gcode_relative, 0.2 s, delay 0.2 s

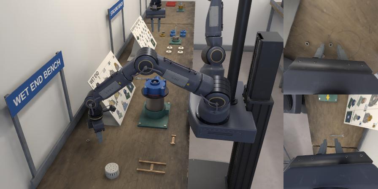R 401 -307 402, 0 0 -100, 99 15 0, 25. L 603 272 33, 0 0 -100, -53 85 0, 42. Base. Camera 181 1218 888, 18 -84 -52, -98 -19 -3

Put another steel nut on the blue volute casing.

T2 G91 G1 X-0.1 Y0.0 Z-5.3 A0.4 B-0.2 C-5.1 S30.1
